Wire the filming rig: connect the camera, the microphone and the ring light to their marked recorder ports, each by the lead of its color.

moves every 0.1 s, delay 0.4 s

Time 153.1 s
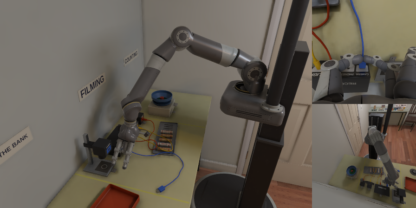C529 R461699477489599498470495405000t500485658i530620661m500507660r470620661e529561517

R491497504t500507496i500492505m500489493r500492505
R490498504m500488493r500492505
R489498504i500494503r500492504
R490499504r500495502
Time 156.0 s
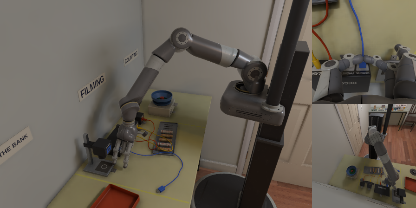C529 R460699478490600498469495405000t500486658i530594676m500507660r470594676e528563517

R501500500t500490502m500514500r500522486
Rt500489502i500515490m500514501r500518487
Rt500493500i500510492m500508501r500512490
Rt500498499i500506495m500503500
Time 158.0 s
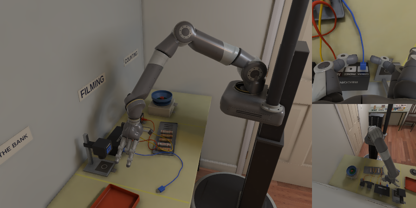C529 R467695476490599498470495405032t500472657i530624657m500526660r470625657e531556516

R524499467501482499500
R524501465500482499500
R525501465500482499500
R525501466500482500500
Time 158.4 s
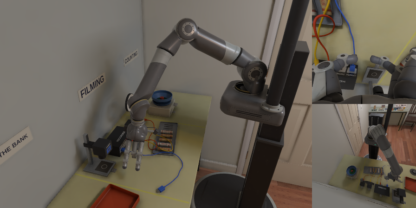C529 R474691465492600498490497401032t500471657i530624657m500527660r470625657e533552513

R525502466499482500500
R525502466500481499500
R526502466500481499500
R525502466500483500500
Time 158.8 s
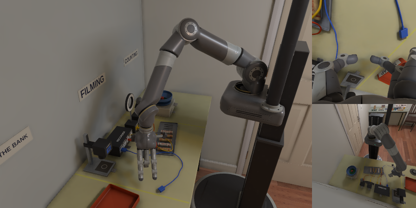C529 R485692450493600496519498402032t500471657i530624657m500527660r470625657e533551506

R523502469500484500500e499506486
R520501474500486500500e499506490
R514503481499489500500e500504490
R508508488499494500500e498507492
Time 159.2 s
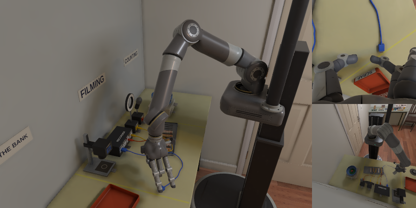C529 R497693435495600495546498411032t500471657i530624657m500527660r470625657e534552499

R504514495500498500500e496511494
R502515499e496510495
R500510500e497507497
R500505500e499503499
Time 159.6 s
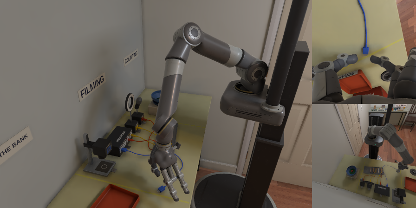C529 R504694424496600494562498422032t500471657i530624657m500527660r470625657e534554493

R500502501e500501500
hold
hold
R501505499
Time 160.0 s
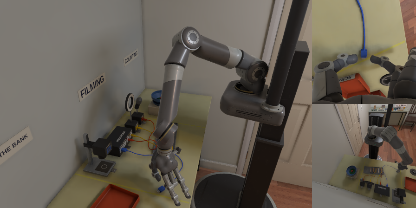C529 R505699423496600494563498422032t500471657i530624657m500527660r470625657e532558490

R501511498
R501512498
R501509499
R501508500
R500508500
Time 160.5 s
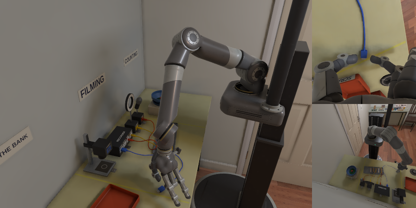C529 R505700423496600494563498422032t500471657i530624657m500527660r470625657e532559490

R500507500
R500506501
R500504501
hold
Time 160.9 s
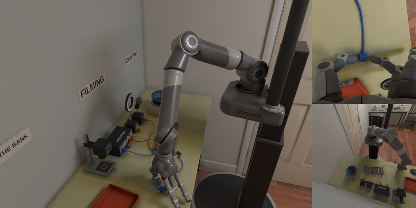C529 R505705422496600494563498422032t500471657i530624657m500527660r470625657e531562488

Rt500500501
hold
Rt500505501m500496500
R500502500
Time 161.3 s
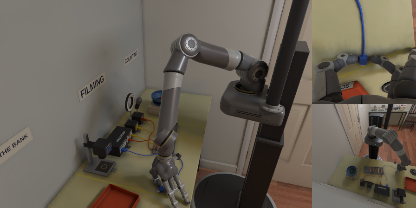C529 R505708423496600494563498422032t500471657i530624657m500527660r470625657e531564487

R501503499m500495500
Rt500503501m500495501
hold
Rm500495500
Rt500503500m500495500
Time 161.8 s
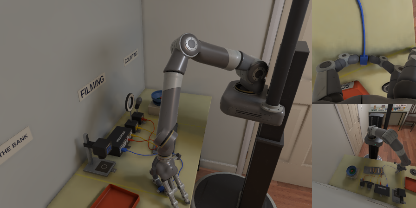C529 R505708423496600494563498422025t500475657i530624657m500523660r470625657e531564487

Rt500501499m500496498
Rt500508496i500495505m500485492r500496503
Rt500514492i500493506m500476485r500493506
Rt500516491i500493506m500474483r500492506
Rt500518491i500492506m500473483r500492506
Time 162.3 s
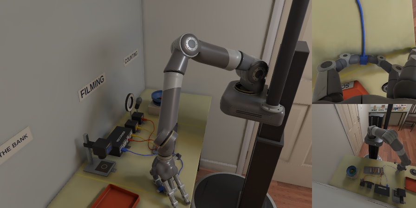C529 R505708423496600494563498422018t500477657i530624657m500518660r470625657e531564487

Rr500492506
R500500501i500492506r500492505
R499491501500501500500i500492506m500472482r500492505
R499480501t500517491i500492506r500492505
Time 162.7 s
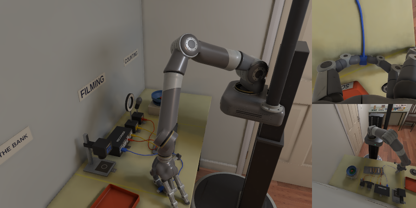C529 R505708422496600494563498422015t500478656i530621660m500516659r470619662e531564487

R500475500i500492505r500492505
R501477500i500492505r500492505
R500486500i500492505r500492504
Ri500492505r500493503
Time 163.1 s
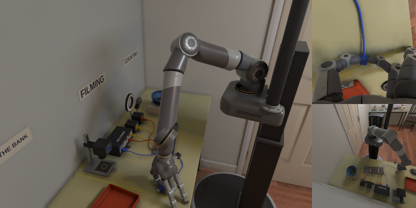C529 R505705422497600493562497422014t500479656i530613666m500517659r470608669e531563488

hold
Ri500496502r500497502
hold
R496497502500502500500
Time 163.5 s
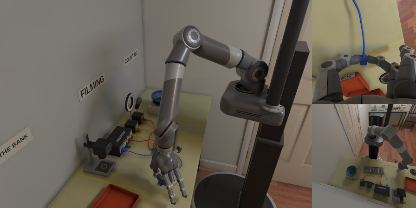C529 R505697422496600493562497422014t500479656i530605671m500517659r470600674e533557490

R492494505500506500500i500498500
R486490509500511500500
R480486511500514500500i500497501
R477484513500516500500
